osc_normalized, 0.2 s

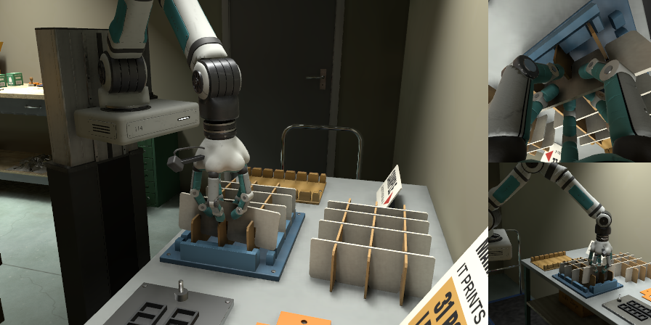R 576 -211 100, 1 5 -100, -31 95 5, 30, tips 0 -25 145, 27 -4 148, 13 18 147, -13 17 146, -23 -6 147. Base. Camera 1022 -809 416, -53 80 -28, 83 56 0

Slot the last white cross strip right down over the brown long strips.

[-0.004, 0.000, 0.079, 0.000, 0.000, 0.000, 0.63, 0.000, 0.007, 0.001, -0.025, 0.003, -0.008, -0.010, -0.003, -0.003, 0.000, 0.000, 0.000, 0.000, 0.000, 0.000, 0.000, 0.000, 0.000]
